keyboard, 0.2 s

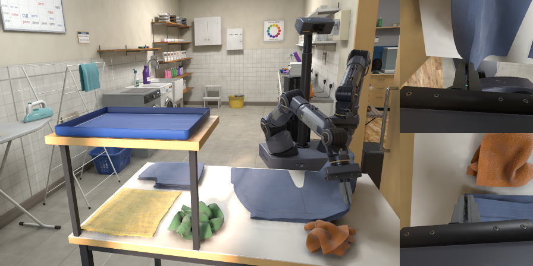R 487 525 984, 7 86 -50, -99 14 10, 4. L 632 449 1393, 0 100 0, -97 0 22, 3. Base. Camera 1415, -1 27 96, 100 3 0

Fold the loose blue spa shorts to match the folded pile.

R> a2 r3 x3 L> a6 r6 w1 x3
